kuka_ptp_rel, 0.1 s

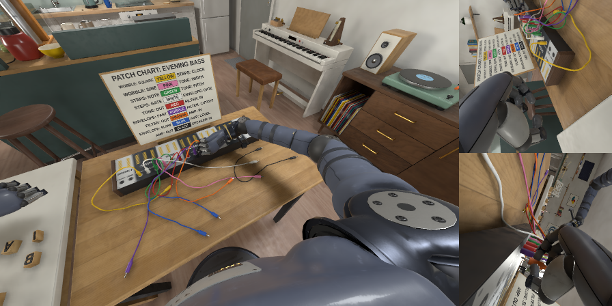R joints 53 39 -68 73 -40 55 12, 591 -72 87, 61 70 -37, -75 66 0, 1, tips 18 35 106, 19 56 108, 7 46 62, -10 43 55, -22 42 51. L joints -39 80 32 105 -63 39 75, 506 440 176, 70 12 -70, -18 98 0, 10, tips 17 -29 107, 17 -65 107, 6 -43 74, -10 -40 66, -21 -40 59. Torso joints 659. Base. Camera 120 -29 604, 58 -24 -78, -38 -93 0

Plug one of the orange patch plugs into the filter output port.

R: PTP_REL {A1 -0.08, A2 -0.23, A3 -0.02, A4 -0.27, A5 -0.03, A6 0.00, A7 -0.16}
R: GRIP(0.5)
L: GRIP(10.5)
